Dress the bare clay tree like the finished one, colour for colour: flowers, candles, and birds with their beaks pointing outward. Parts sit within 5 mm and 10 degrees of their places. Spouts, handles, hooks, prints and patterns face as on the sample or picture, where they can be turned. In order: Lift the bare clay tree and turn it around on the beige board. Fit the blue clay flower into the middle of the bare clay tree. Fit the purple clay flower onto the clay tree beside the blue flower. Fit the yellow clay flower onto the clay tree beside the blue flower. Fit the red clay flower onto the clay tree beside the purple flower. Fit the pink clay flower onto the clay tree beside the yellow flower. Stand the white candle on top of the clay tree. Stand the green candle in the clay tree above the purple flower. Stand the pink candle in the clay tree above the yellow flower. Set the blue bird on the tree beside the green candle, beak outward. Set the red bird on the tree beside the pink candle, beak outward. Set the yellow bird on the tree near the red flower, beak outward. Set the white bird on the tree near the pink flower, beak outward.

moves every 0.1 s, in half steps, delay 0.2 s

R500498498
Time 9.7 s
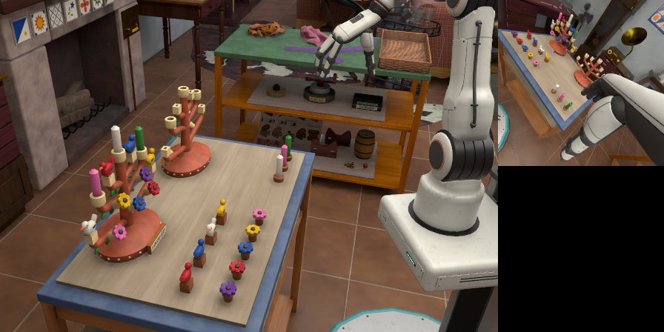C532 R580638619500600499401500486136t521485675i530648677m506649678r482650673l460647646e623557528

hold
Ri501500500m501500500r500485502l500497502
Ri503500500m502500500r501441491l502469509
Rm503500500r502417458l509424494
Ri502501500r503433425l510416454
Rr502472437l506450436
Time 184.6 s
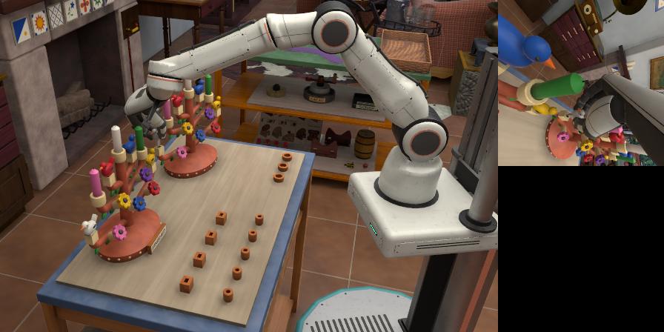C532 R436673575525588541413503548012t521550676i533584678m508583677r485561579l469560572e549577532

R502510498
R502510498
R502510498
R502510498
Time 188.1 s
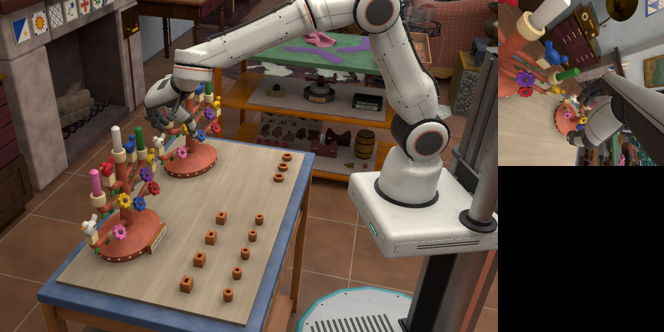C532 R459658552524588541413501549091t521511677i533623678m509623678r486557594l470556584e573561524

R567536456
R554530466
R538522477
R524514486
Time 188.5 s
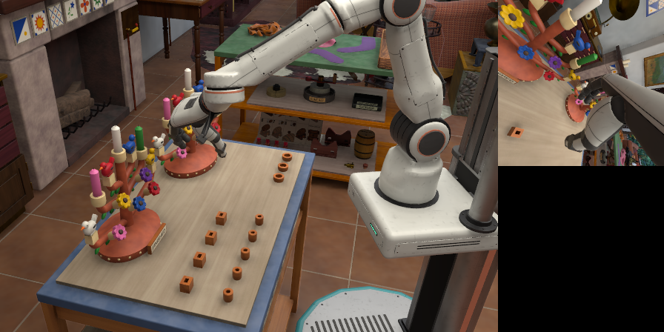C532 R475666541524588542413501549099t521506677i533627678m509627678r486557594l470556584e581558522

hold
hold
R502500502
hold
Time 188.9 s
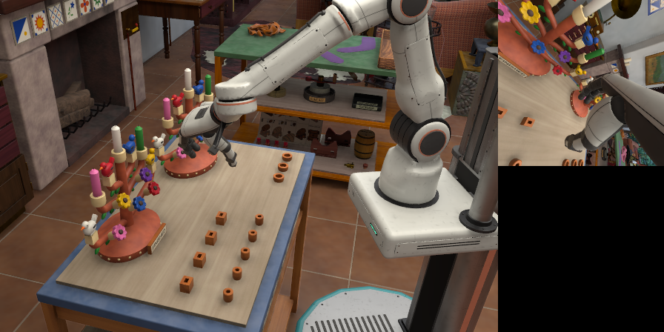C532 R479668538525587541413502549100t521506677i533627678m509627678r486557594l470556584e582557521

hold
hold
R502498502
hold
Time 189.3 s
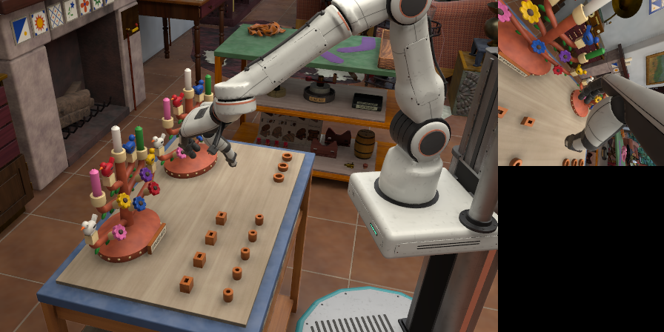C532 R479668539526587541413502549100t521506677i533627678m509627678r486557594l470556584e581557521

hold
hold
hold
hold
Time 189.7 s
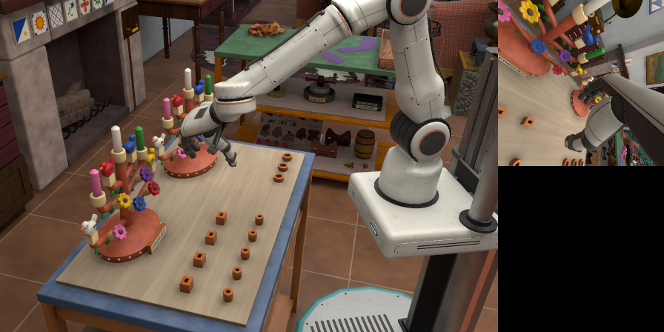C532 R479668539526587541413503549100t521506677i533627678m509627678r486557594l470556584e581557522

done
